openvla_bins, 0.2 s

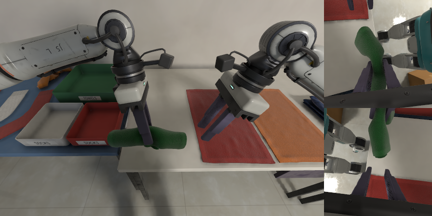R 128 67 388, -34 71 61, 0 -65 76, 37. L -38 78 371, 17 86 48, 0 49 -87, 28. Base. Head 0 46. Camera 1284, 0 -70 -72

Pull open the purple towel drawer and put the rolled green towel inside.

128 128 128 128 128 128 73 128 128 128 128 128 128 55 128 128 126 128 128
